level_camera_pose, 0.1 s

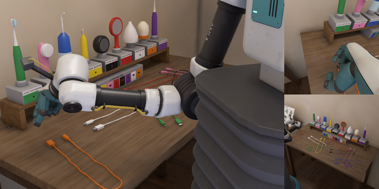R -299 423 853, -47 87 -14, -27 1 96, 16, tips 17 25 106, 17 69 108, 6 44 75, -10 40 66, -22 39 60. Base. Camera 533, 0 38 93, 100 1 0
R425606463453587486473501596016t500500500i500500500m500500500r500500500l500500500 B500500500

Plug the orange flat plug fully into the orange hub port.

R427609468452588499498501600016t500501500i500500499r500501500l500499500
